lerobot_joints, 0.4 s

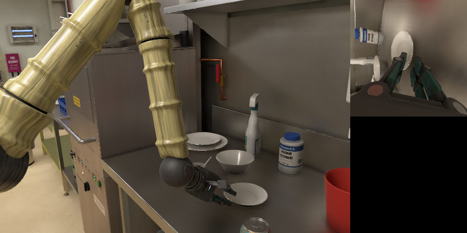R joints 149 28 -61 139 -32 56 108, 368 -722 954, 58 -53 -62, -46 42 -78, 21. Torso joints 639. Camera -425 -712 1425, 95 16 -27, 15 -99 -4
{"j1.pos": 149.0, "j2.pos": 27.8, "j3.pos": -60.8, "j4.pos": 138.7, "j5.pos": -31.8, "j6.pos": 55.7, "j7.pos": 108.1, "grip.pos": 19, "t1.pos": 639.2}

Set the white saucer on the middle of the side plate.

{"j1.pos": 147.1, "j2.pos": 30.0, "j3.pos": -58.6, "j4.pos": 136.2, "j5.pos": -30.2, "j6.pos": 55.7, "j7.pos": 107.3, "grip.pos": 19, "t1.pos": 639.3}
